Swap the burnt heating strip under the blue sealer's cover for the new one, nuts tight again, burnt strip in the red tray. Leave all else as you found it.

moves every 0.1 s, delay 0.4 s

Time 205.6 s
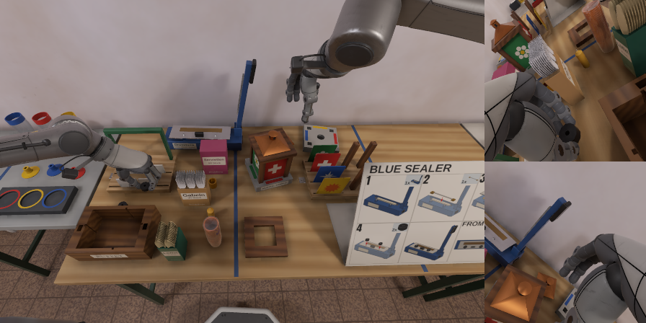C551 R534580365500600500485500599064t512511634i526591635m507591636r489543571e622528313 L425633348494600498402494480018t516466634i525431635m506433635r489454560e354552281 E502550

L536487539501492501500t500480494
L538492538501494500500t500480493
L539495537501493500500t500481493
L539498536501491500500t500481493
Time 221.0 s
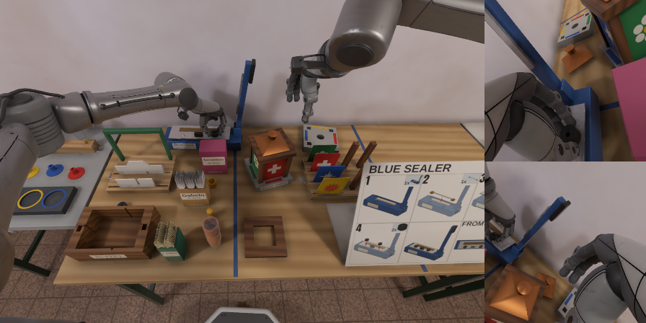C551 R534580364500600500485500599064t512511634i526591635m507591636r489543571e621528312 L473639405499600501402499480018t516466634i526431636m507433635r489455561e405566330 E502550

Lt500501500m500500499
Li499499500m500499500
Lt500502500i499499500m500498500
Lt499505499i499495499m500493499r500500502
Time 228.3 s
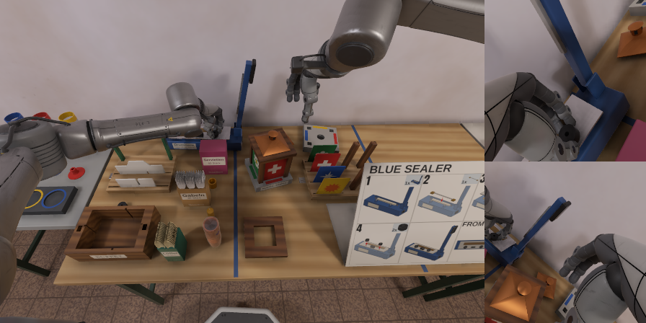C551 R534580364500600500485500599064t512511634i526591635m507591636r489543571e622528312 L474639405499600500442499419018t516465634i526431635m506430635r489457566e396571324 E502550

L500498499499545500500t501480493
L501498499499544500500t500488496i499506498m500506498
L501498498499534500500t500498500i500501500m500501500r500500501
L501498497499521500500t500501500i500499500m500499500r500501502
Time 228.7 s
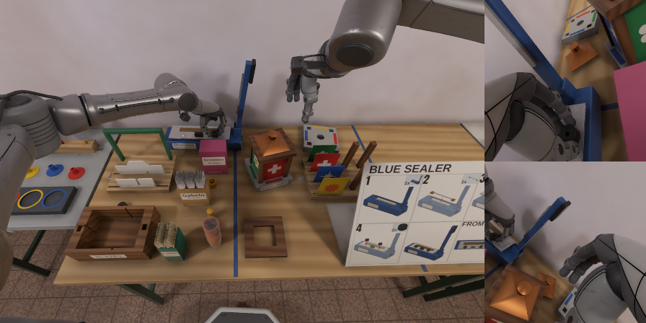C551 R534580364500600500485500599064t512511634i526591635m507591636r489543571e621528312 L473639405499600501406500466018t516466634i526431636m507431635r489455562e403566329 E502550

L500498497499510500500
Lt500500499i500499500m500499500
Li500499500m500499500
L500499497500500501500t500503500i500496500m500496500
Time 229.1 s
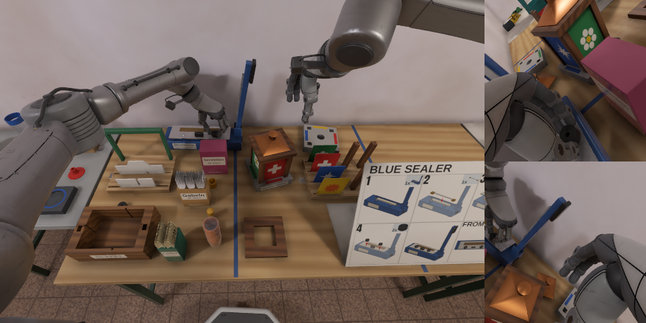C551 R534580364500600500485500599064t512511634i526591635m507591636r489543571e621528312 L474639405501600500402501520021t516467634i526431636m506430636r489455561e420568334 E502550

Lt499505500m500495500r500500503
Lt499505500m500497500r500501506
Lt500502500r500501506
Lm500501500r500500505
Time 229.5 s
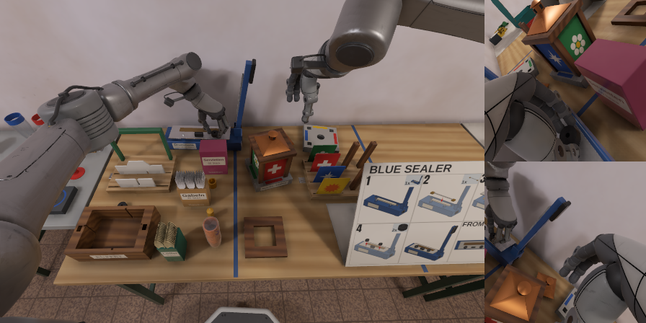C551 R534580364500600500485500599064t512511634i526591635m507591636r489543571e621528312 L474639405501600500403501525024t515469634i526429636m506429636r489456563e422568335 E502550

L499499499i499500500
hold
L499499498r500500501
hold
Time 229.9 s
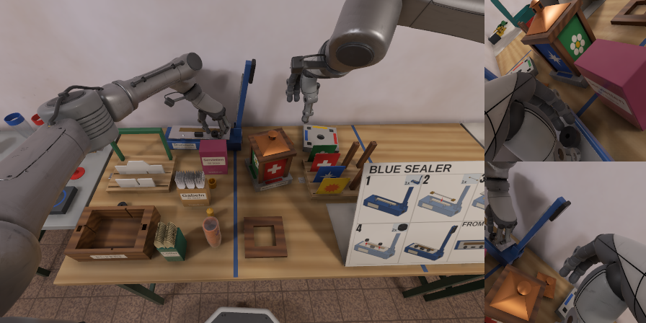C551 R534580364500600500485500599064t512511634i526591635m507591636r489543571e621528312 L474639405500600500403500525032t515473634i526426636m507425636r489457569e422568335 E502550

hold
L499498499500480501500e475497494
L499498499501460501500
L497499497501454500500
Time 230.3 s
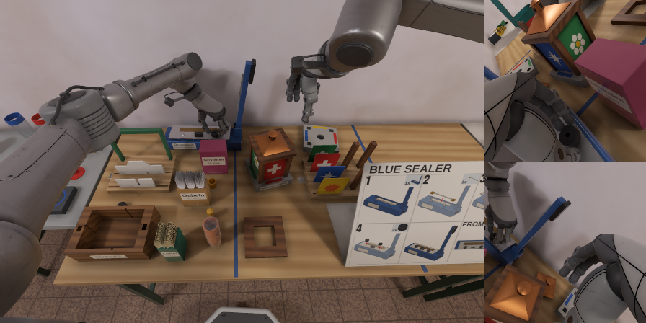C551 R534580364500600500485500599064t512511634i526591635m507591636r489543571e621528312 L473639405500600500403500525031t515473634i525426636m506426636r489456571e422568335 E502550

L498499496501455499500
L500499497501457499500
L502499497501460498500e481505489
L503499497501459498500e489526488
